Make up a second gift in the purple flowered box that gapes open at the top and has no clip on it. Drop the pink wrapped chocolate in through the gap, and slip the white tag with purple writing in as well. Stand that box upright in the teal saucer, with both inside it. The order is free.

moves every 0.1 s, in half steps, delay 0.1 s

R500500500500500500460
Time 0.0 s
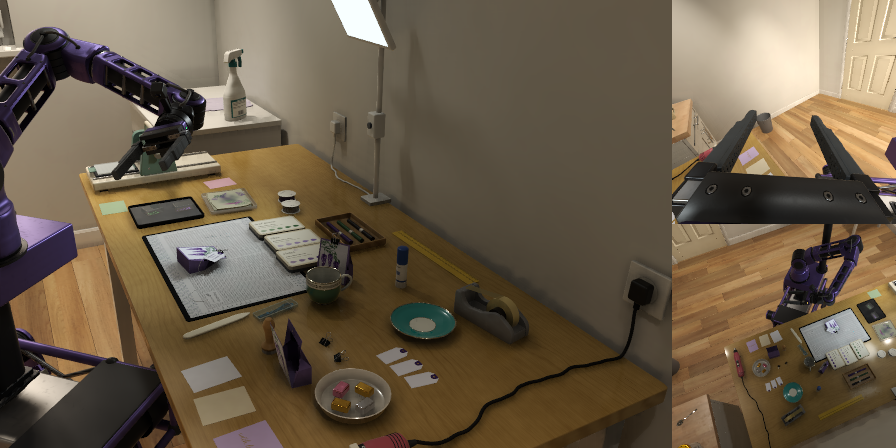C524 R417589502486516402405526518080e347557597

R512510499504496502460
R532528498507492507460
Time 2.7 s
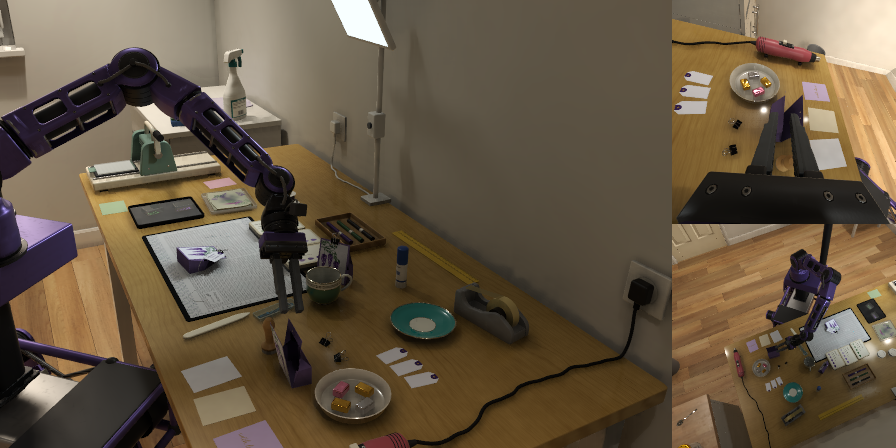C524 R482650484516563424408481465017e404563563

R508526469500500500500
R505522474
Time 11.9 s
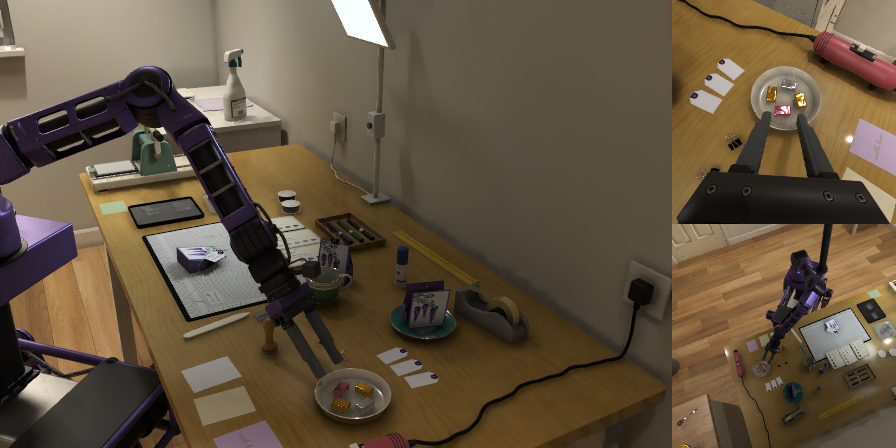C524 R500667468550579463439501420038e416570543

R509522491505504509500
R507518493504502502500
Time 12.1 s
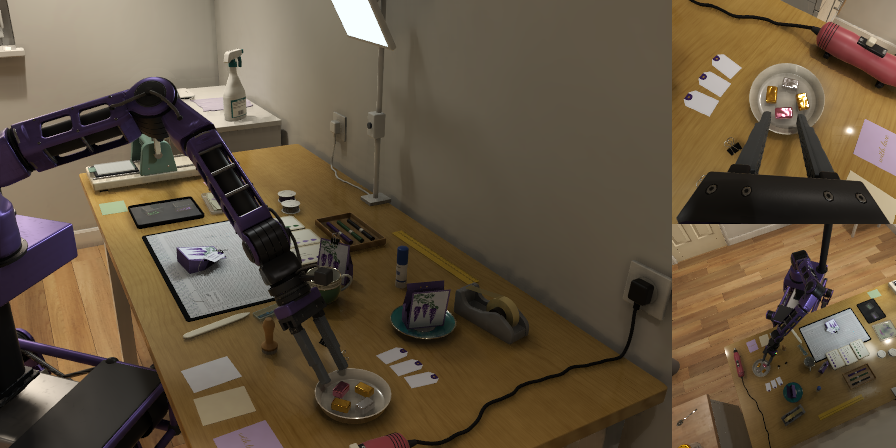C524 R501669467545582464438500421038e417573543

R507518495
R507518495500500500500
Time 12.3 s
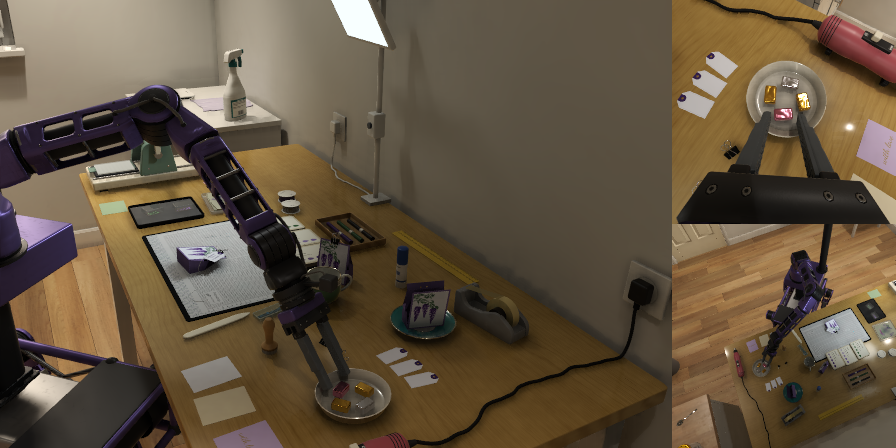C524 R502671466544583465438500422038e418576542

R506516497
R504510496
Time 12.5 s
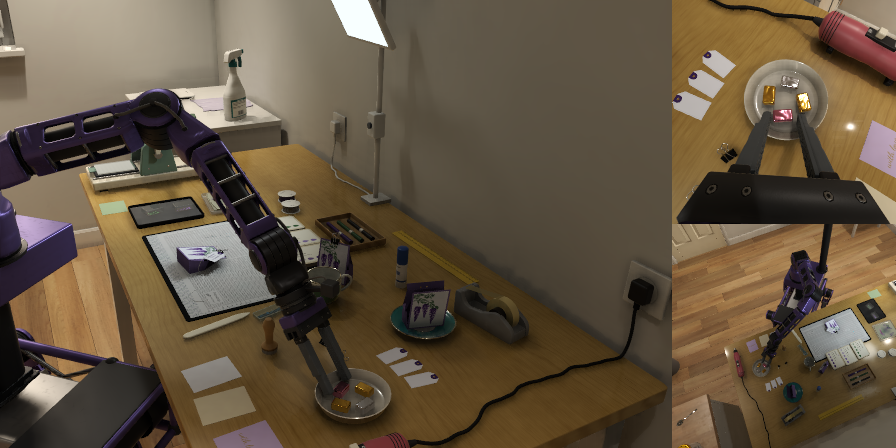C524 R503673466544583465438500422038e419578541

hold
hold
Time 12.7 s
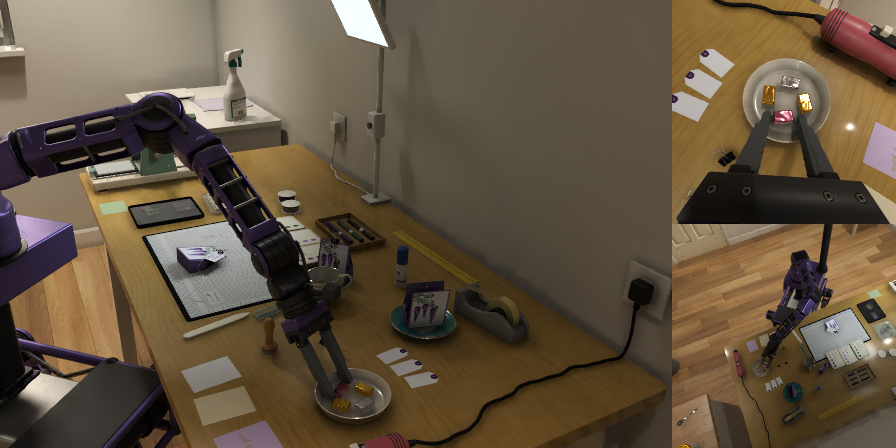C524 R503674465544583465438500422038e419579540

hold
R500500502500500500497
hold
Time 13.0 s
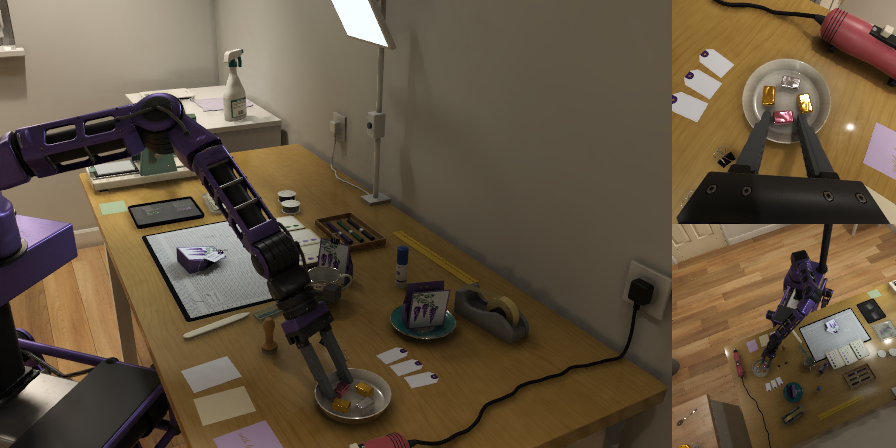C524 R503674465544583465438500422038e419579540

hold
R500500500500500500497
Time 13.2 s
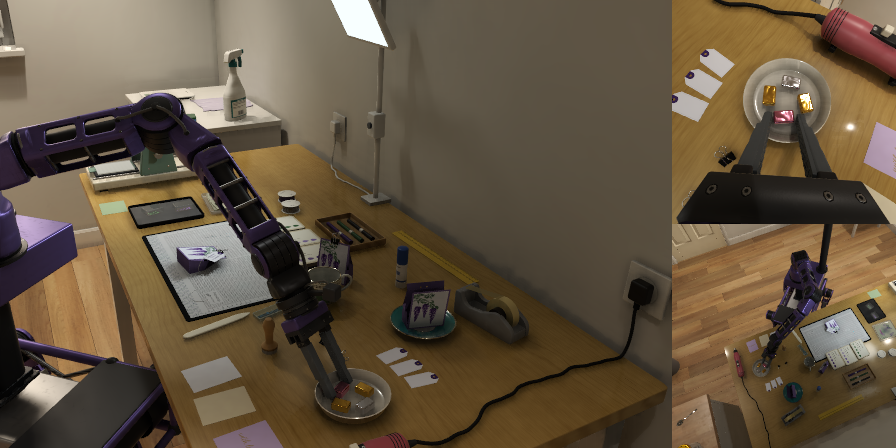C524 R503674465544583465438500422035e419579541

hold
R500500500500500500497
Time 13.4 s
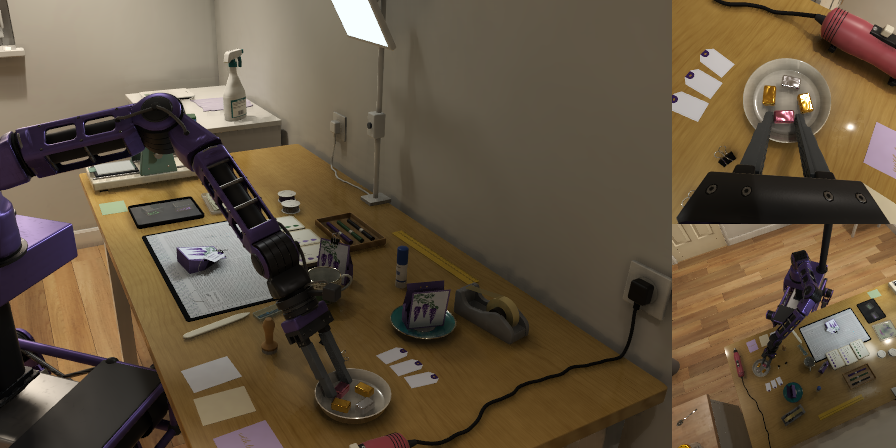C524 R503674465544583465438500422032e419579541

hold
R500500500500500500497
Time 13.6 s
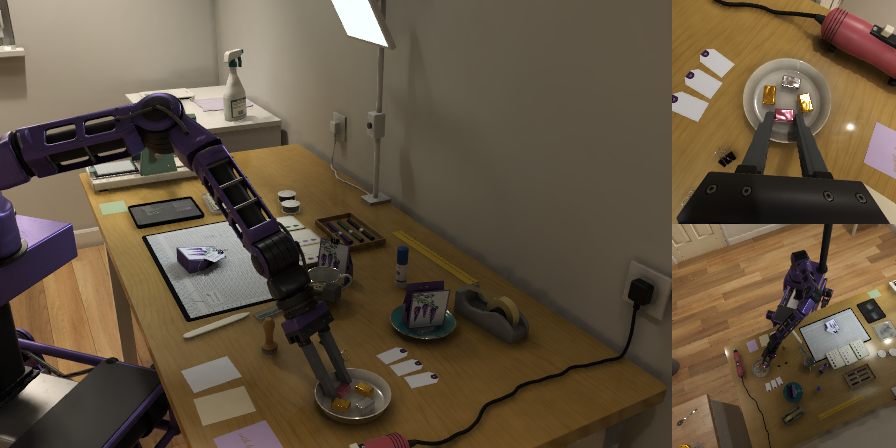C524 R503674465544583465438500422029e419579541

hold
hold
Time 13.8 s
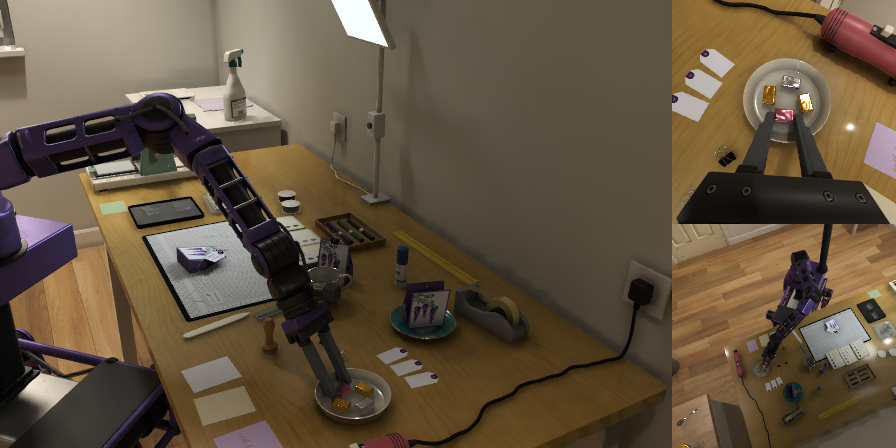C524 R503674465544583465438500422028e419579541

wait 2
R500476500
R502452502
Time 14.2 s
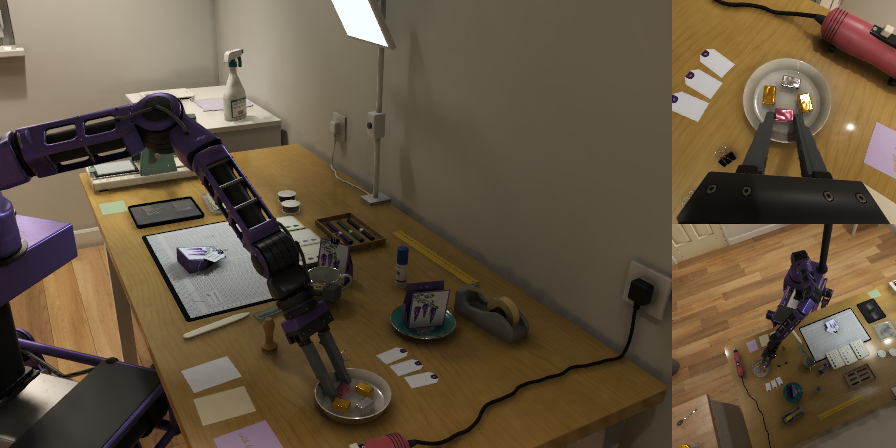C524 R503674465544583465438500422028e419579541

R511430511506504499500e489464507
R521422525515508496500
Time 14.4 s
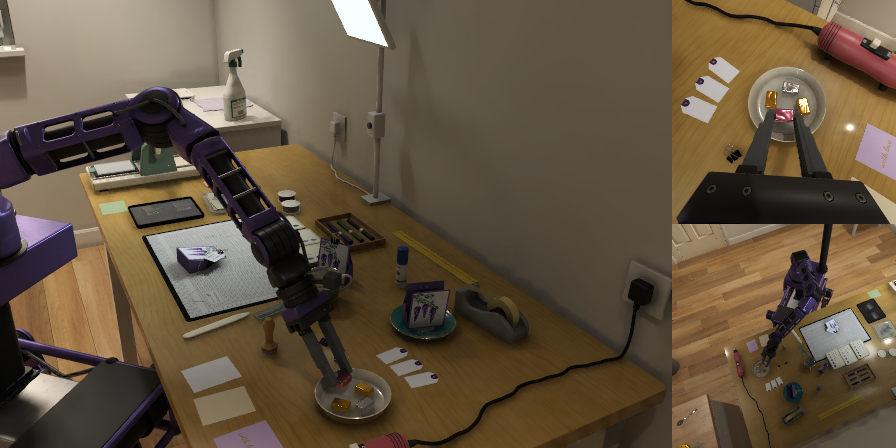C524 R504665467544583466437502423029e417574542

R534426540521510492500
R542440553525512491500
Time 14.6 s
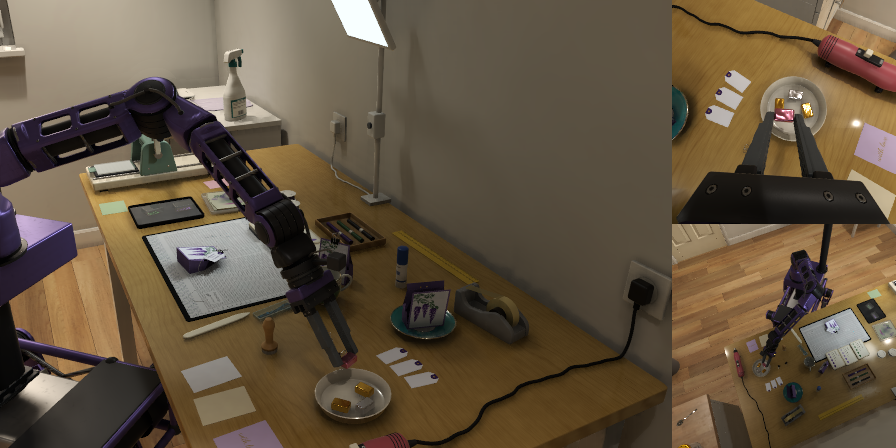C524 R506658469545584469435508425029e417572542

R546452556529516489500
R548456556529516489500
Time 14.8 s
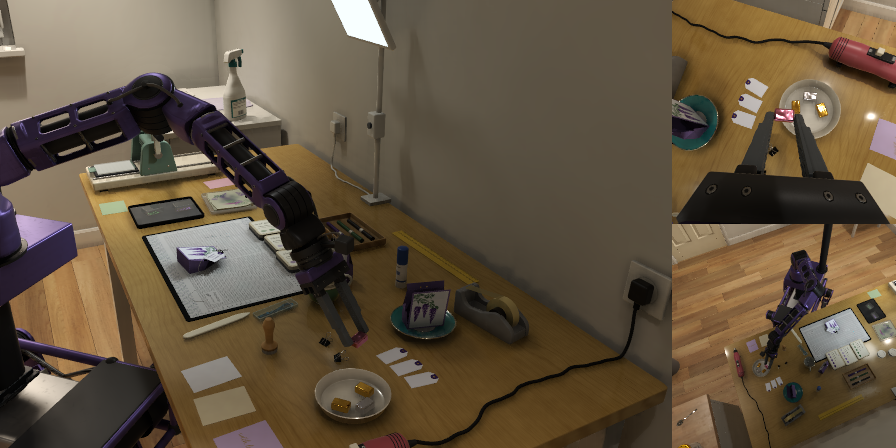C524 R511652475546585476431517429030e416570542

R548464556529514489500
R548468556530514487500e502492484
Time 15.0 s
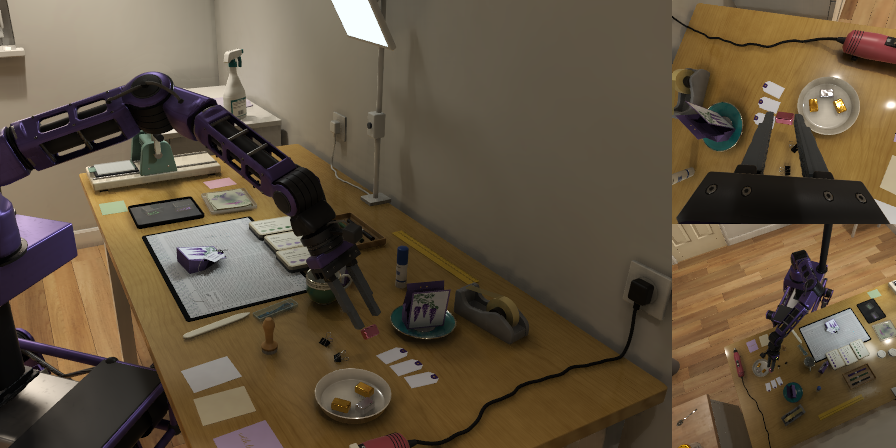C524 R516648482548586482428527436030e416569542

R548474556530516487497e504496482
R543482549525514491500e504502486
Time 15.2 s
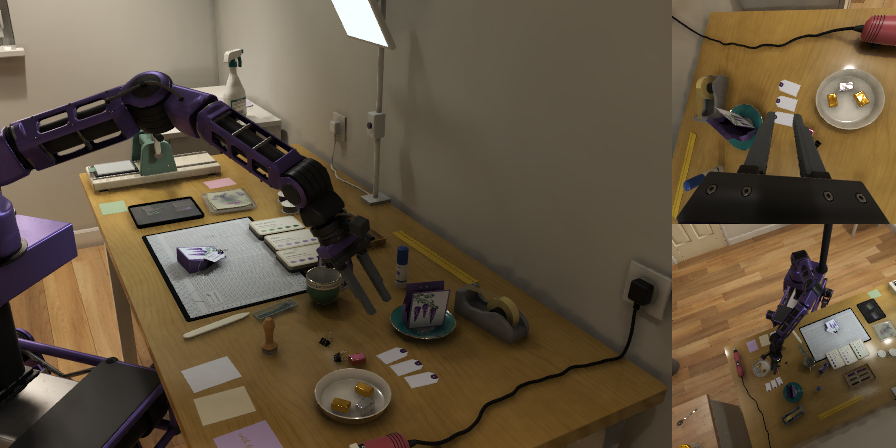C524 R522644488552585489426538444025e416569540

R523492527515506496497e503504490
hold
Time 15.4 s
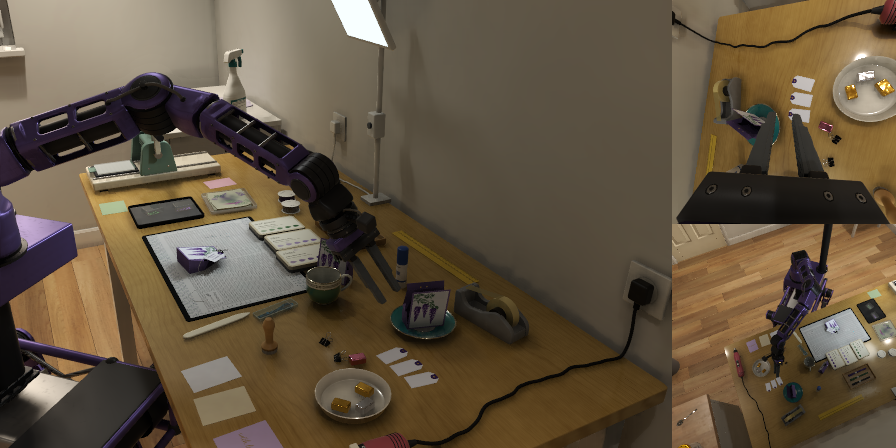C524 R526643493553584493425544451020e417569539

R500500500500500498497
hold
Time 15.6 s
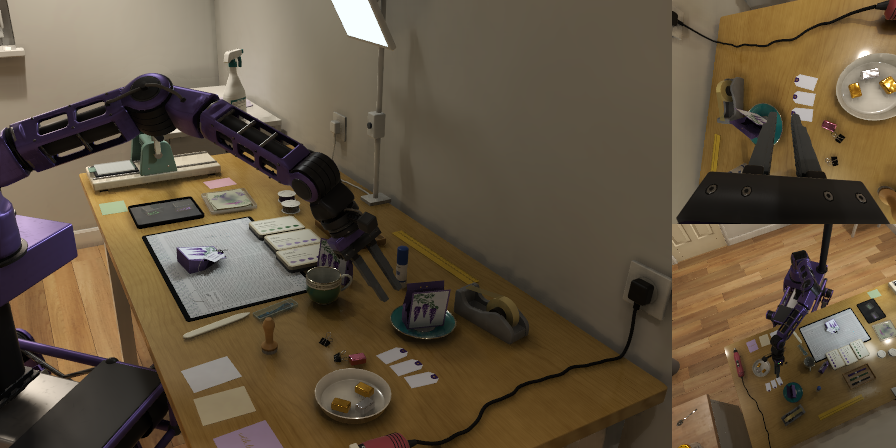C524 R526643493554584494425545451017e417569538

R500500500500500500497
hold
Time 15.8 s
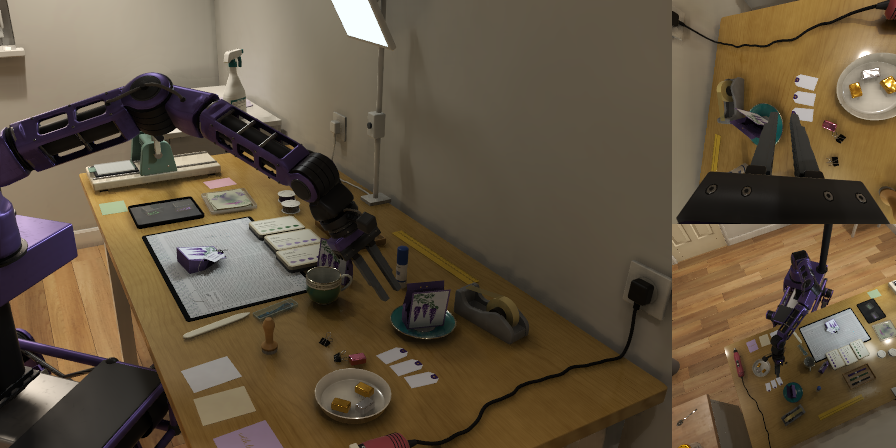C524 R526643493554584494425545451014e417569538

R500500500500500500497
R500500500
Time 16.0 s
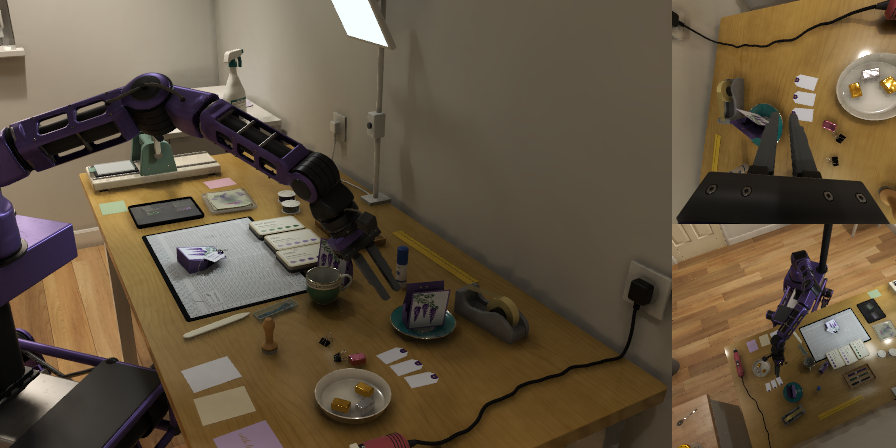C524 R526643493554584494425545451011e417569538

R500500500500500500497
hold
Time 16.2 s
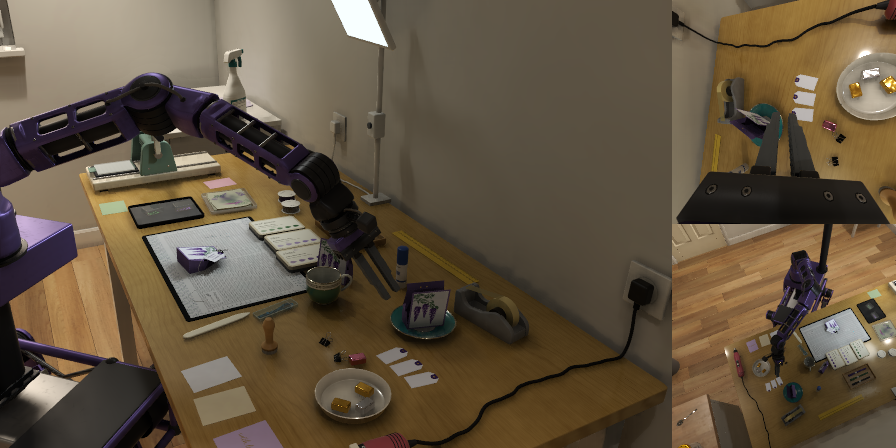C524 R526643493554584494425545452007e417569538

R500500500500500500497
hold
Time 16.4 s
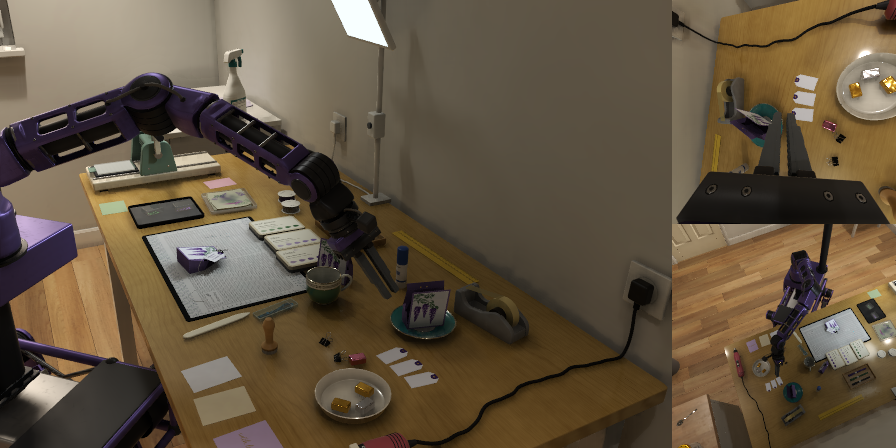C524 R526643493554584494425545452000e417569538

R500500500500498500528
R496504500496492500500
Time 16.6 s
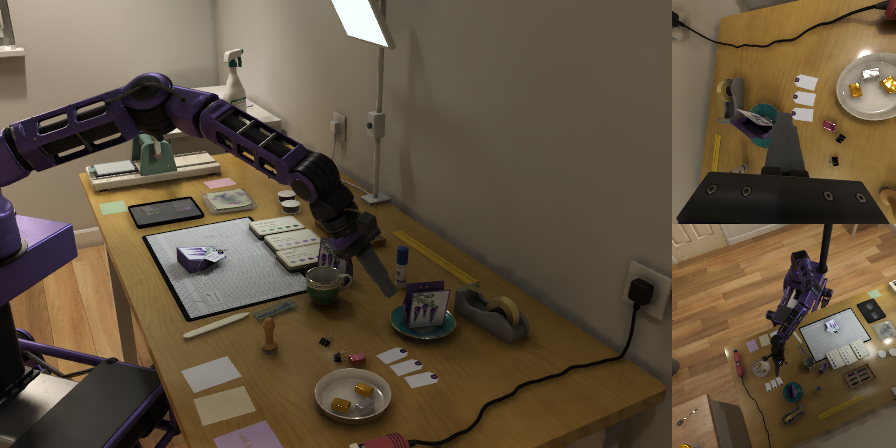C524 R526643493554584494425545451000e417569538

R492510497492486499500
R488516497490478499500
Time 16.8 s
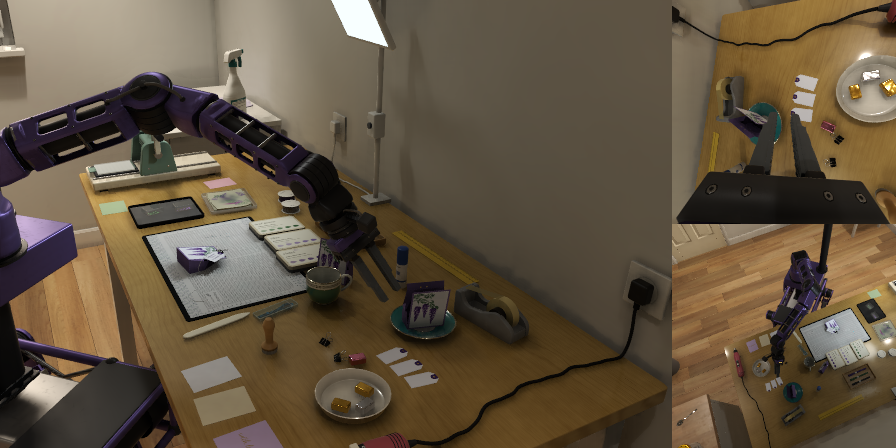C524 R525644493555584495428544446028e417568538

R486520496486472496500
R485522494484470496500
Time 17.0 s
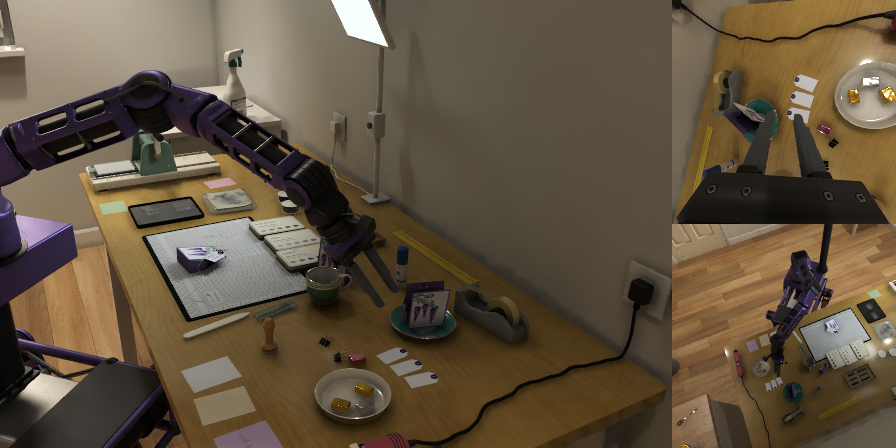C524 R524646492556583496435542437028e416567538

R485522494484470498500e500502502
R483522494486468498500e502506502
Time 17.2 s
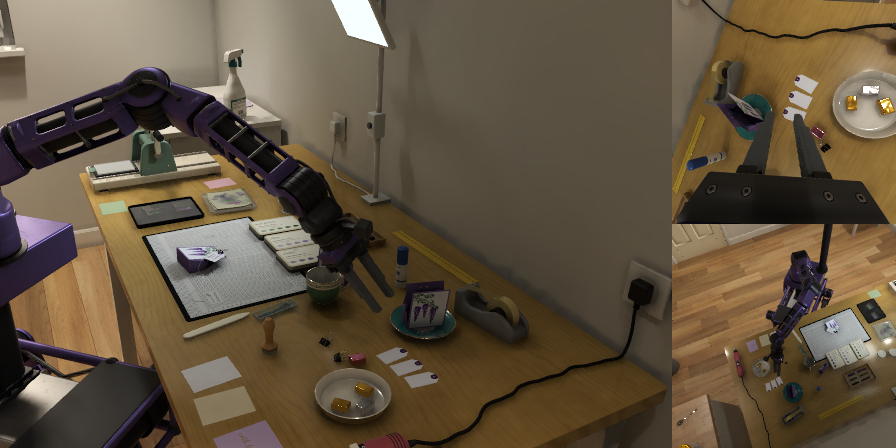C524 R522648492557582498441539429028e416567538

R482522496486468498500e500500498
R483520494484468498500e502502498
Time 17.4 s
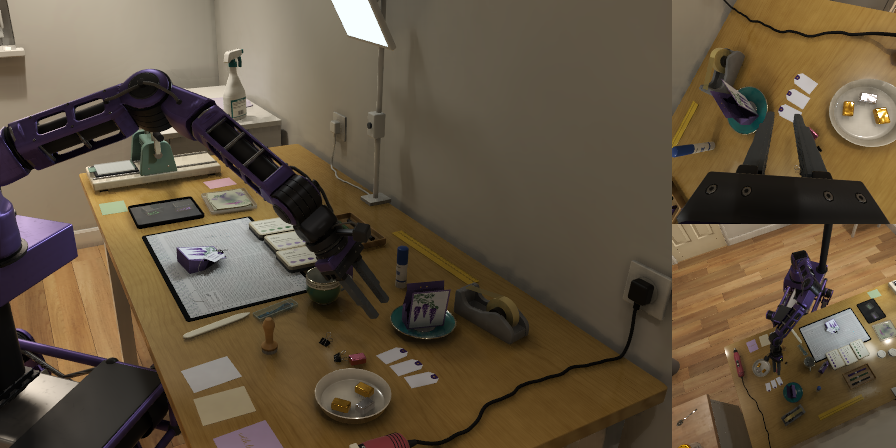C524 R520650491558582500450535421028e416567538

R485522494484468498500e504514504
R484522496486468496500
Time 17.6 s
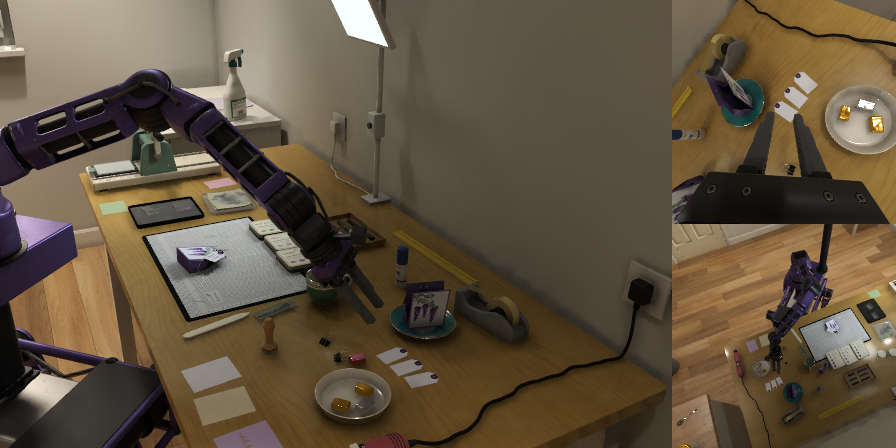C524 R518653490558581503463529412028e417568539

R482524496486470496500
R483522494484470496500
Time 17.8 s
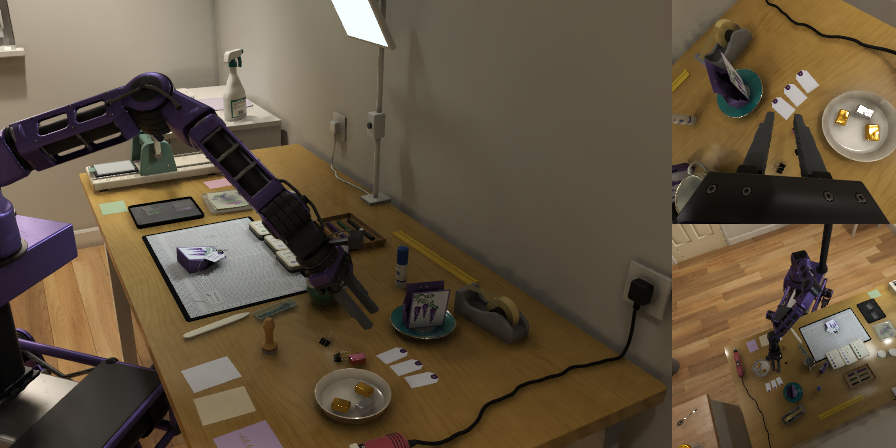C524 R517655490559581505471526408028e417569538

R482524496484468498500
R482522496484468498500
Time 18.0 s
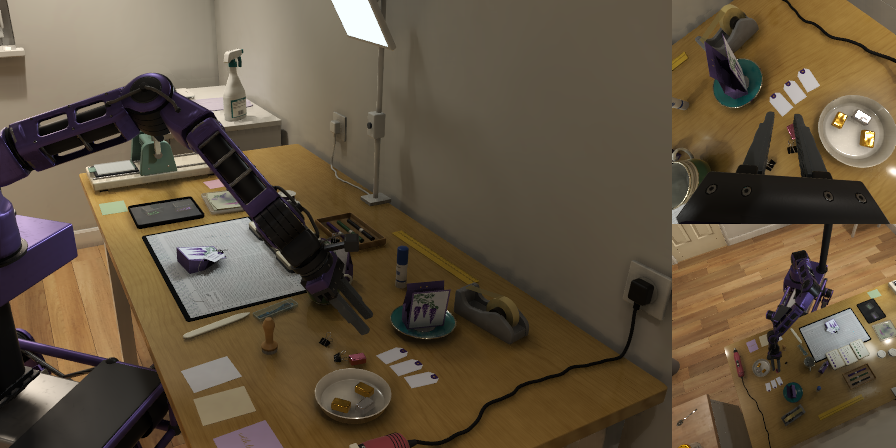C524 R515657489559580507483521404028e417569538

R484522496484468498500
R484522496486468498500
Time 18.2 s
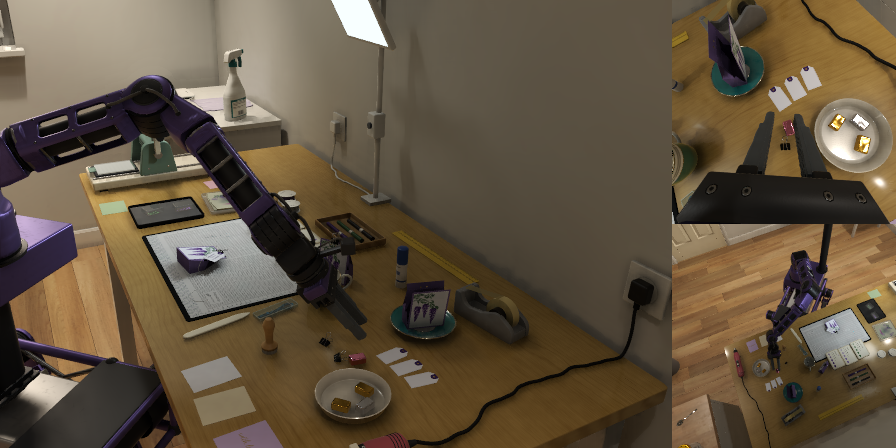C524 R513660489559580510498514401028e418570537

R483522494486470498500e504504486
R483520494486470496500
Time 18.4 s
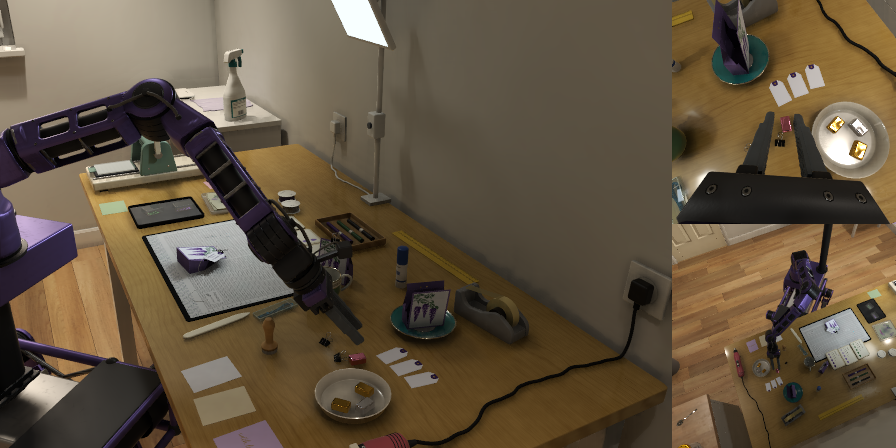C524 R511662488558581512507510401028e418571536

R484520496486472496500
R488516499490478499500
